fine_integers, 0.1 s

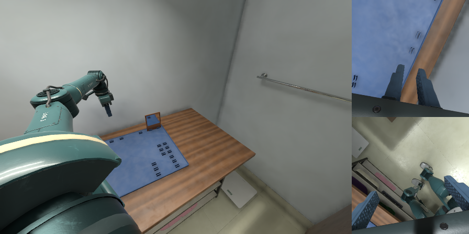R 365 -276 423, 0 -1 -100, -76 -65 1, 110. L 321 755 229, 1 0 -100, 23 97 0, 22. Base. Head 40 34. Camera 92 60 623, 64 53 -56, 64 -77 0
36527,-27577,42268,28426,-13189,57,11000,32138,75526,22915,3708,31125,-33,2187,0,0,0,6993,5926

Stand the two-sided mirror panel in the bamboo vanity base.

37005,-27799,41994,28417,-13189,-43,11000,32611,75303,22904,3747,31180,-9,2187,4354,-654,-466,6992,5938
